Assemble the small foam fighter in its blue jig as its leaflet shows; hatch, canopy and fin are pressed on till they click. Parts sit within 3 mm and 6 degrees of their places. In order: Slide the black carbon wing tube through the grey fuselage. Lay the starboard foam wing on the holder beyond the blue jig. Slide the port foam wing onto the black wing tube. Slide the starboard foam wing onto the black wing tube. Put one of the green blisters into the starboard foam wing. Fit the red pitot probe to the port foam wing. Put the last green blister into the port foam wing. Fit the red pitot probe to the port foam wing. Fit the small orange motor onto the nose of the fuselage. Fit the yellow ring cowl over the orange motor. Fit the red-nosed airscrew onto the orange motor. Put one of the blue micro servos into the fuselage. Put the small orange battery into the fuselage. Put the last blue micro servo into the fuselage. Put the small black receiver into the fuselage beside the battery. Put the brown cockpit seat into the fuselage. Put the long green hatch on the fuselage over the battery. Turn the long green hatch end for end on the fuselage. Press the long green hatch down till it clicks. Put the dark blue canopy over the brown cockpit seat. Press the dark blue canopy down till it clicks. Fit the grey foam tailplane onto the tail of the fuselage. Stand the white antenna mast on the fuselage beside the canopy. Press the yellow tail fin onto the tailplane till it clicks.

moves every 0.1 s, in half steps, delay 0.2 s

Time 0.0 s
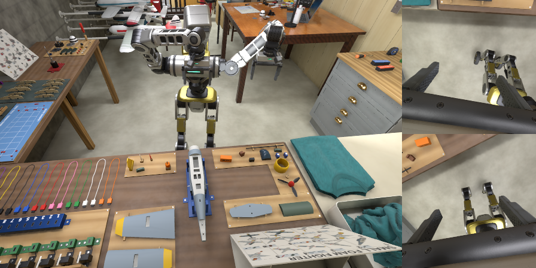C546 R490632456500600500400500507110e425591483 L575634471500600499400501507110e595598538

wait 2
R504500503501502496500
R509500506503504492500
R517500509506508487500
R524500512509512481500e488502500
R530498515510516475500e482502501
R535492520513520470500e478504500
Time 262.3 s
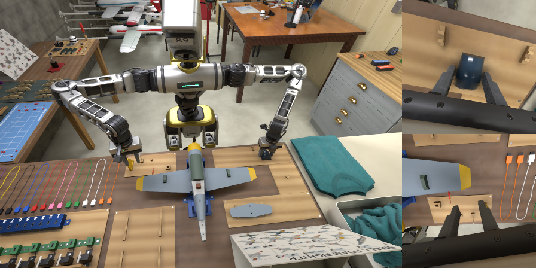C546 R423673368500600500404500471036e363612408 L582713409500600500600500510052e611624466

L500500500500500500496
hold
L500500500500500500496
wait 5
L496472498500496502500
L490444494500490504500
L481438489502480508500
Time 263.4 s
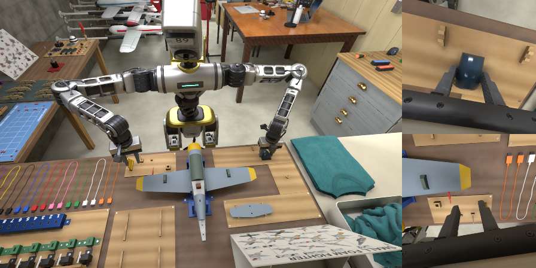C546 R423673368500600500404500471036e363612408 L582709408499600500599501512048e611623467

L473448483507470512500
L469454479507466514500
L467454477507466514500
L467454477505466514500
L467456477505466514500
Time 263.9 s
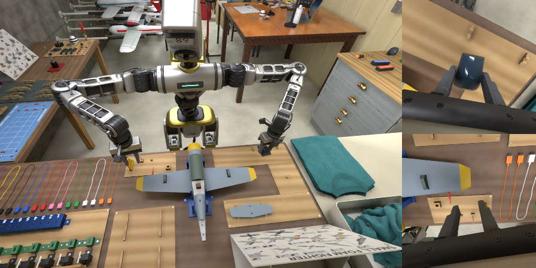C546 R423673368500600500404500471036e363612408 L574695404487599503591511539048e611623466

L467458479507466514500
L467458477507466514500
L467460477507466514500
L467462477509466514500
L467466475509466512500
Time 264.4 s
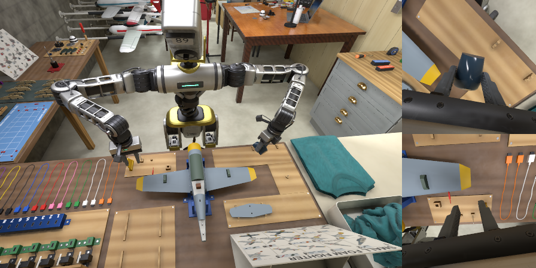C546 R423673368500600500404500471036e363612408 L566685398475597502574518564048e611622462

L465470476509466512500
Re500500502 L465474476510466510500e499486470
L465480476512466509500
L465484476514466509500
L463488476516468509500
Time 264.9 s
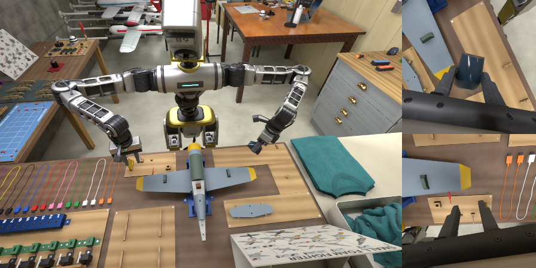C546 R423673368500600500404500471036e363612408 L557677392465594501548516586048e611620454

L463492476516468507500
L463496476516468505500
L463498474516468505500
L465498474518468503500e490484458
L463500474518468503500
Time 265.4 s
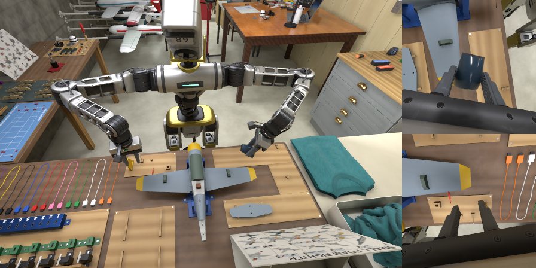C546 R423673368500600500404500471036e363612408 L547675385458591504519504598048e609618443

L465498474518468501500
L465500476518468499500
L465500474516466497500
L465500474516466495500
L465500474518468493500
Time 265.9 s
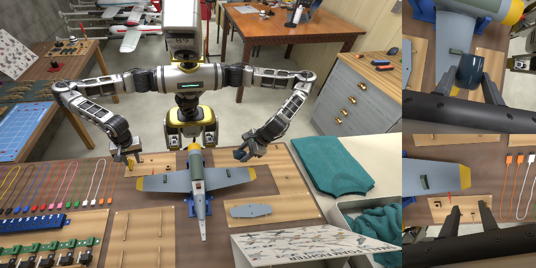C546 R423673368500600500404500471036e363613408 L537675378456590506488487598048e605615431

L467500475518468493500
L467502475516468491500
L469502475516468489500
L469500475514468489500
L469500475512466489500e466476459
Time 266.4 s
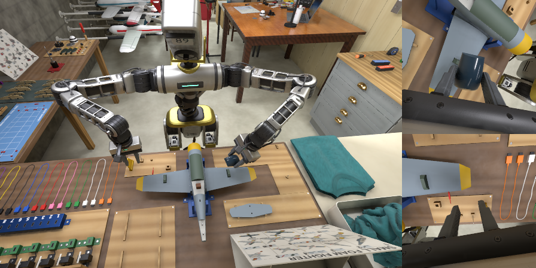C546 R423673368500600500404500471036e363613408 L527675371462592508455474585048e598612418

L469500475512466489500
L471500475512466489500
L471500475509466488500
L473500477507466488500
L473502477505466488500
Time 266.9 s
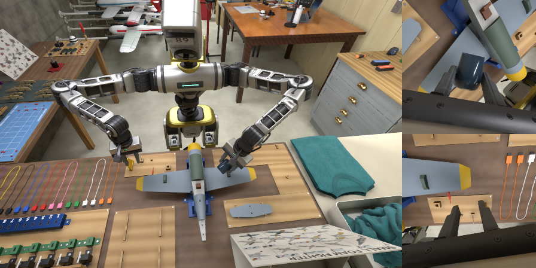C546 R423673368500600500404500471036e363612408 L520675364469595507431472566048e589606408

L473502477503466488500
L475500477503466488500
L477500479503464486500e457478474
L477500479503464486500e453472476
L475500479501466486500e453480476
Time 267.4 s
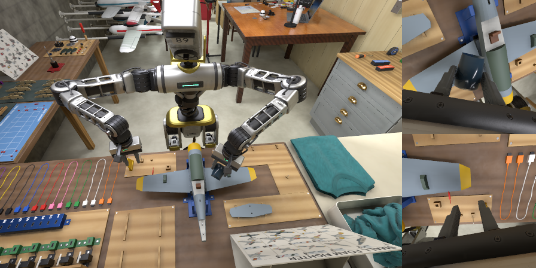C546 R423673368500600500404500471036e363612408 L513676358479598503410479539048e579602400

L477500479501466486500e453484478
L477500479501466486500e449484478
L477500479501466486500
L477502481501466486500
L479508481501468486500
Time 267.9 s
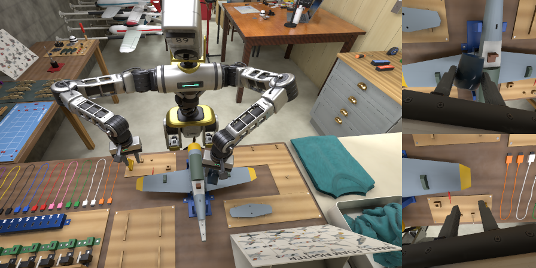C546 R423673368500600500404500471036e363612408 L506676353492600500401492507048e565597394

L483524487500476490500
L490538492500486494500
L496528496500494498500
L500510500
hold
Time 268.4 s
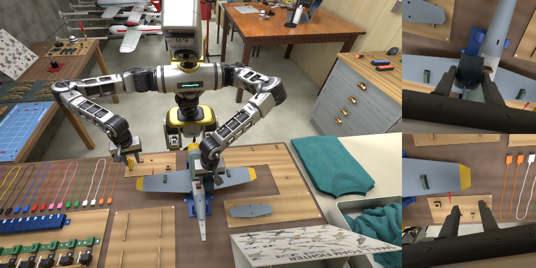C546 R423673368500600500404500471036e363612408 L503682350500600500401500488048e556599390

L500500500
L496500498
L484500499494500498500
L470498497490500498500e472486497
L460496496486500499500
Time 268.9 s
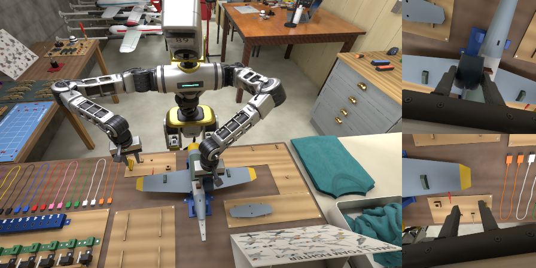C546 R423673368500600500404500471036e363612408 L501682350500600498401500488048e555599390

L460498496488500499500
L472504497490500498500
L484510499
L492508500496500500500
hold
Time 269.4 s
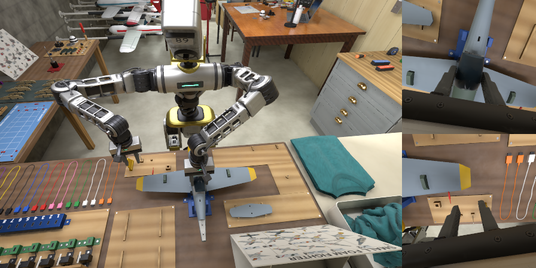C546 R423673368500600500404500471036e363612408 L493682349501599489401500488048e548597389

L500500500
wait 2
L500504500502502500500
L500508500
L500510502
L500510504
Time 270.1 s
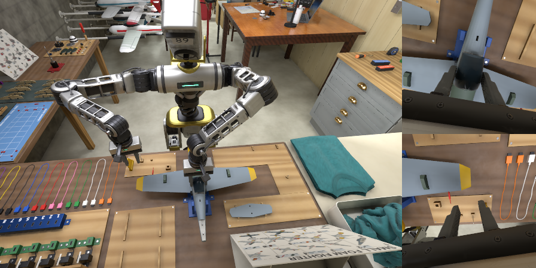C546 R423673368500600500404500471036e363612408 L493683349501599488401500489048e548597389

L500512504506500500500
L498512502512500501500
L498510500514500501500
L500510500512500501500
L502510498508500502500
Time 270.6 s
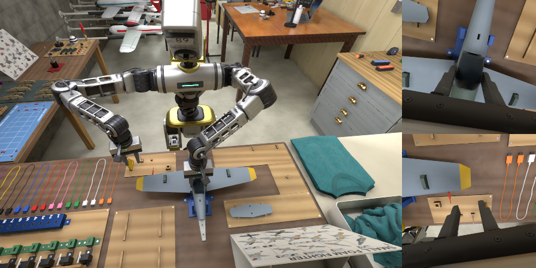C546 R423673368500600500404500471036e363612408 L492686349501600494401500489048e547601388

L500510498506500500500
L500510498504500500500
L500512498
L500516500
L500520500
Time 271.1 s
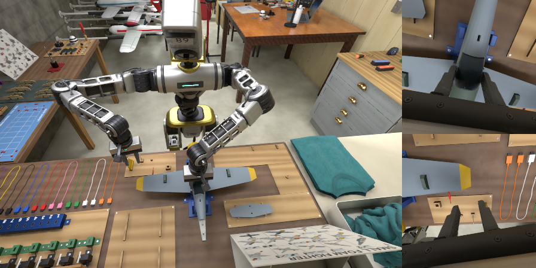C546 R423673368500600500404500471036e363612408 L493688349500600500401500489048e546604387

L502520500
L502520500
hold
hold
L500510498500500500490
L500502498500500500512
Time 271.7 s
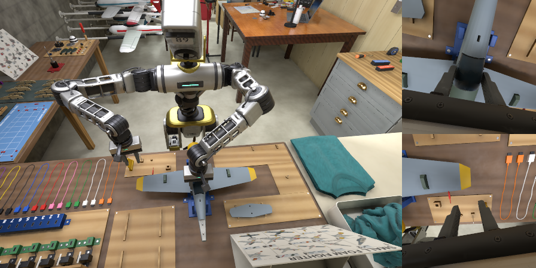C546 R423673368500600500404500471036e363612408 L493688349500600500401500489048e547605387

L500500498e498492502
hold
hold
L500496500
L502482500
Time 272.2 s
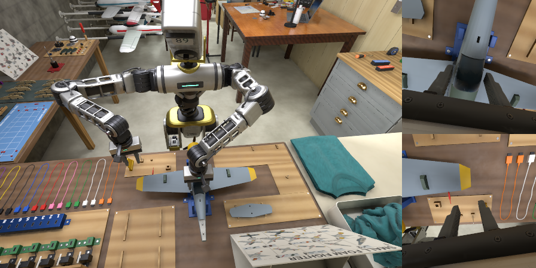C546 R423673368500600500404500471036e363612408 L492688349500600500401500489060e546604387

L502468500
L500462500
L500468502
L500480500
hold
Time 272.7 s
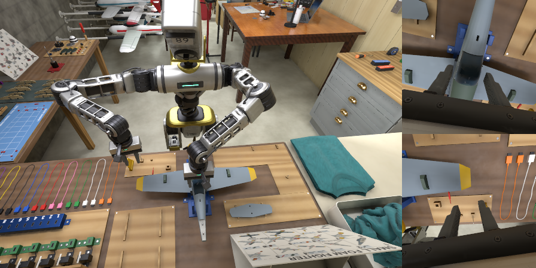C546 R423673368500600500404500471036e363612408 L493682349500600500401500489060e548600388

hold
L500502500500500500474
L500500500
hold
hold
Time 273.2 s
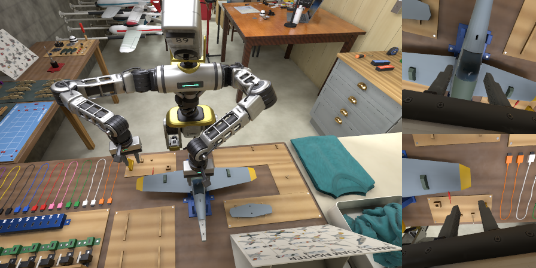C546 R423673368500600500404500471036e363612408 L493680349500600500401500489037e548600388

L500500500500500500488
L500502500
L500504500
L500508500
L500510500
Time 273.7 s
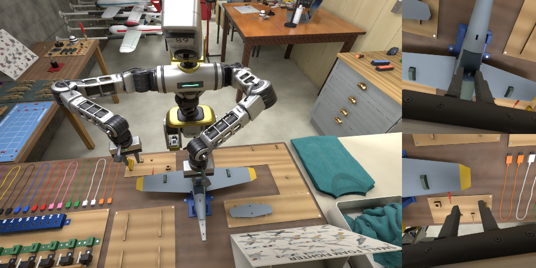C546 R423673368500600500404500471036e363612408 L493680349500600500401500489022e548600388

L500510500
L500514500
L500516500
L500518500
hold
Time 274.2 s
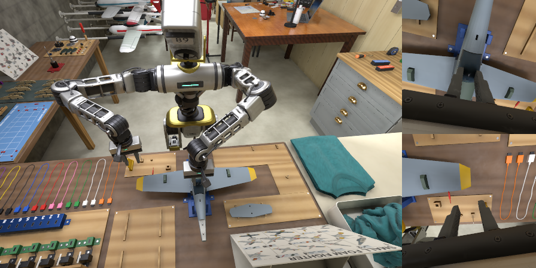C546 R423673368500600500404500471036e363612408 L493681349500600500401500489022e547601388

hold
hold
L504488500500504500500e500486504
L510464498500508500500
L526458493500518500500
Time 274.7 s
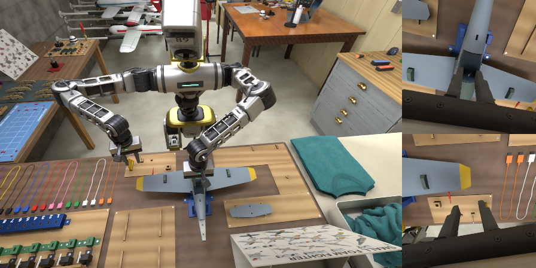C546 R423673368500600500404500471036e363613408 L493681349500600500401500489023e547600388

L540472488500530500500
L547488484500536500500
L547498484500536500500
L547500486500536500500
L547500486500536500500
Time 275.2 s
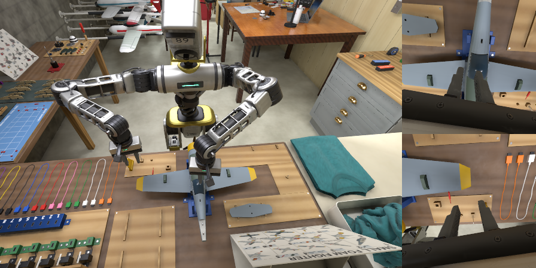C546 R423673368500600500404500471036e363612408 L502674346500600500401500513022e555599390

L545500486500536500500e526504507
L547500486500536500500e526502509
L547500486500536500500
L547502486500538500503
L545502484500538500500
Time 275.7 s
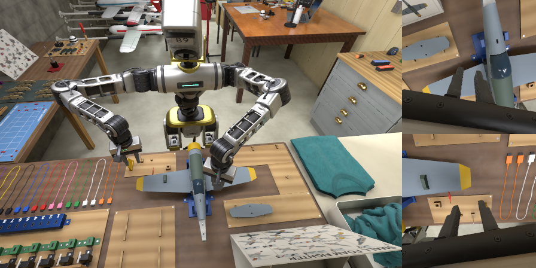C546 R423673368500600500404500471036e363612408 L514674342500600500411500545022e563601392

L547502484500536500504
L547502486500536500500
L547506486500536500506
L547514486500536500500e518510507
L545520486500536500507
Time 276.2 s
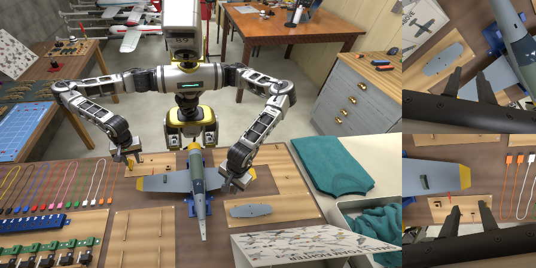C546 R423673368500600500404500471036e363612408 L527675338500600500432500573035e570604394

L545526486500536500500
L545534486500536500510
L547548484498536500500
L547560484498538500517
L547570486500538500500
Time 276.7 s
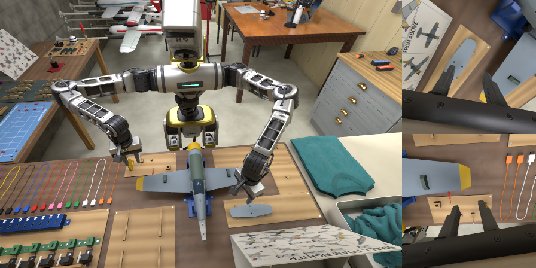C546 R423673368500600500404500471036e363612408 L540682334500600501460499592052e574611395

L543574486500534500505e500542498
L530572491500524500500e494536496
L516560495500512500500
L506536498
L500512500
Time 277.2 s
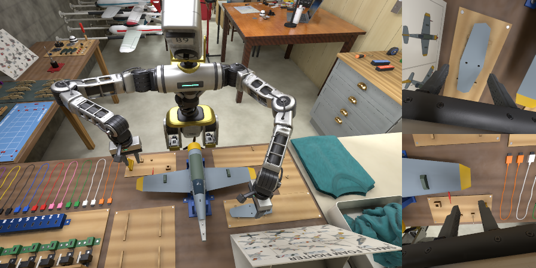C546 R423673368500600500404500471036e363612408 L550701331499600501487499599074e574622394

hold
hold
L496516508498500498500
L495532516498502498500
L497542514
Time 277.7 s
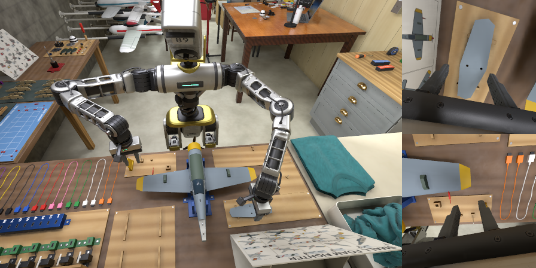C546 R423673368500600500404500471036e363612408 L550704331500600500488500599074e574623394

L498538504
L498524500
hold
hold
L502500500500500500497
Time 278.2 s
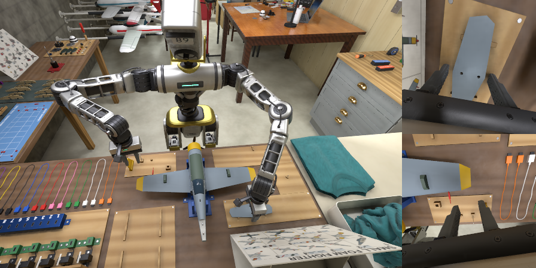C546 R423673368500600500404500471036e363612408 L549712333500600500489500599074e573627394

hold
L500500500
L500500502500500500497
hold
L500500500500500500497
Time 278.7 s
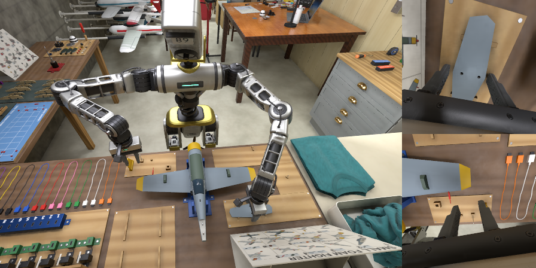C546 R423673368500600500404500471036e363612408 L549712333500600500489500599068e573627394

hold
L498500500500500500497
L500500500
L500500500500500500497
hold
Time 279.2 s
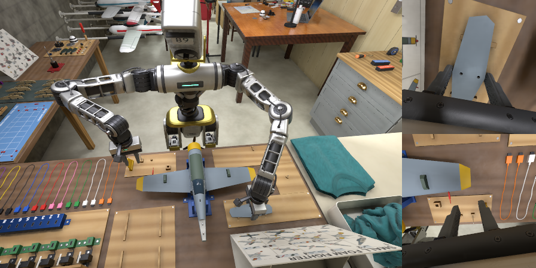C546 R423673368500600500404500471036e363612408 L549712333500600500489500599062e573627394

L500500500500500500497
hold
hold
L500500500500500500497
hold
hold
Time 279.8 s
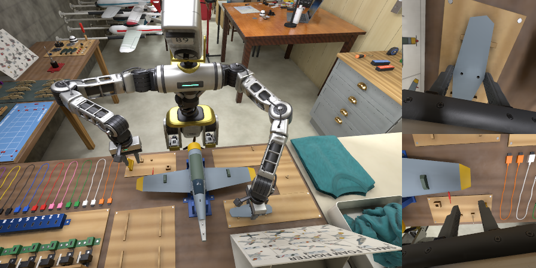C546 R423673368500600500404500471036e363612408 L549712333500600500489500599057e573627394

hold
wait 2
R516502489499504486500 L498470500
R529502479499508472500 L496440498e510462504
R521500485499506478500 L496450498e506464502
Le500486500
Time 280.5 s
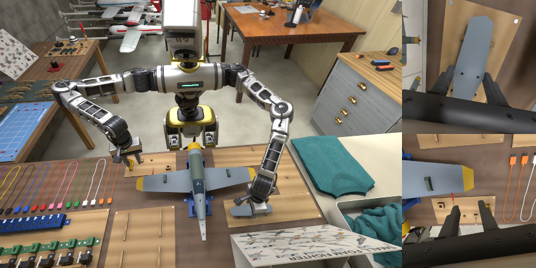C546 R426673366510600500404509474036e362614408 L549706333500600499489501599055e575623395

L500500500
hold
hold
R514500489499504486500 L492474498
R529500479501508472497 L484448499
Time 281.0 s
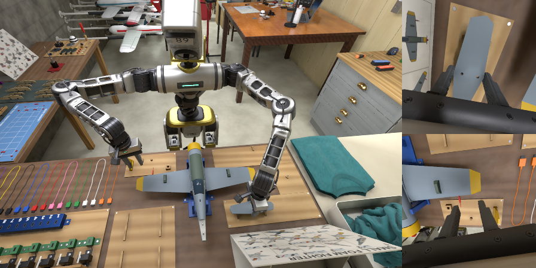C546 R427673365513599499404513475036e362614409 L549704333500600500489500599055e575621395

R535502472501510466500 L476428497
R535500472498512464500 L474422497
R535498472498512464500 L476428497e494460502
R533498473501510466500 L476436497e488462499
R535498472501510466500 L464432496
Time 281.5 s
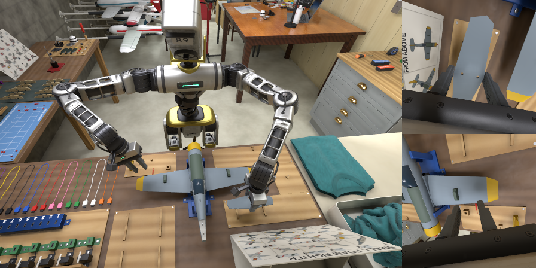C546 R436673358542591497410541484033e361617410 L543686333500600499489501599055e574612395

R535498472498512464497 L444424492
R533496473498512464500 L423436489
R533496473498510464500 L407458488
R533496471499510466500 L397480486e425494471
R533496473499510466500 L395496487e415498472
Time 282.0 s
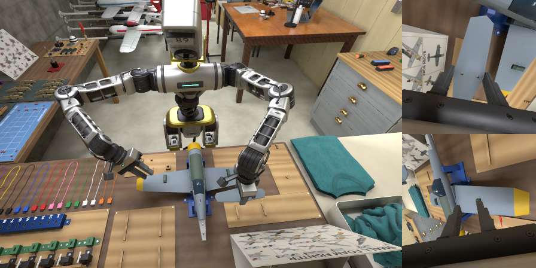C546 R445672351568573491427568491030e361621410 L526670330500600500489500599055e564605391

R533494473498512464500 L395502487e413508476
R531496473498512464497 L399504486e411516480
R531494471499510466500 L415510490e421518485
R529494471501510466500 L436516493e438516493
R531494473501510466500 L466512495e468512497
